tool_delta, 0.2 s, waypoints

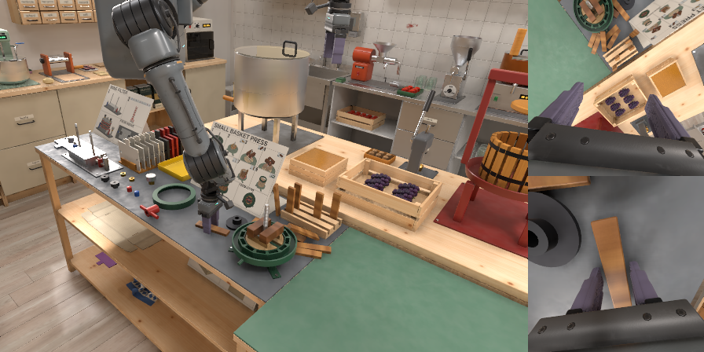R -155 805 1116, 0 100 0, -42 0 -91, 42. L 220 181 1162, 0 100 0, -9 0 100, 94. Base. Camera 817, 3 46 89, 100 -5 0

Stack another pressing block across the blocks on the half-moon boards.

R499501491500500500500 L512512513500500501460 B500500500
